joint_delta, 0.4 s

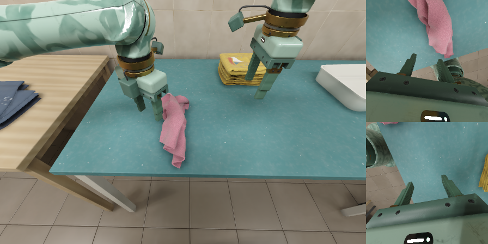R joints 146 35 -118 97 152 -100 -7, 542 -187 205, 1 1 -100, 100 0 1, 71. L joints 120 28 -90 104 140 -113 79, 501 90 149, 0 -1 -100, -57 -82 0, 53. Torso joints 172. Base. Head 0 49. Camera 224 0 420, 66 0 -75, 0 -100 0

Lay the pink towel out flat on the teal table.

L507470467504473552618500 B500500500 E500500
